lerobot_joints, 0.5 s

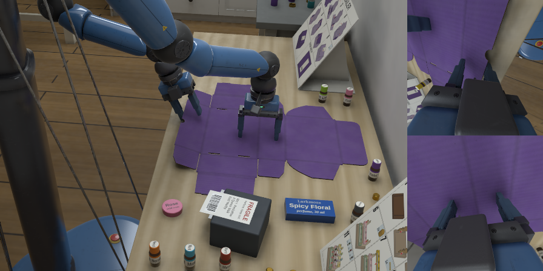R joints -22 28 43 0 -71 -49, 532 -28 15, 0 0 -100, 95 -32 0, 94. L joints -28 -21 101 -5 -56 -79, 351 90 31, 39 -13 -91, -87 29 -41, 46. Torso joints 814. Base. Camera 123 -1149 851, 17 79 -58, 98 -20 2
{"right_j1.pos": -22.5, "right_j2.pos": 28.0, "right_j3.pos": 43.1, "right_j4.pos": -0.1, "right_j5.pos": -71.3, "right_j6.pos": -49.1, "right_grip.pos": 100, "left_j1.pos": -27.7, "left_j2.pos": -21.2, "left_j3.pos": 101.1, "left_j4.pos": -4.7, "left_j5.pos": -56.2, "left_j6.pos": -78.9, "left_grip.pos": 49, "t1.pos": 814.5, "forward.pos": 0.0, "left.pos": 0.0, "turn_left.pos": 0.0}

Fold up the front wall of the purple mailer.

{"right_j1.pos": -22.4, "right_j2.pos": 30.2, "right_j3.pos": 37.1, "right_j4.pos": 0.0, "right_j5.pos": -67.7, "right_j6.pos": -49.2, "right_grip.pos": 100, "left_j1.pos": -28.0, "left_j2.pos": -15.5, "left_j3.pos": 105.7, "left_j4.pos": -4.2, "left_j5.pos": -66.4, "left_j6.pos": -79.5, "left_grip.pos": 48, "t1.pos": 813.6, "forward.pos": -0.2, "left.pos": -0.1, "turn_left.pos": 0.0}
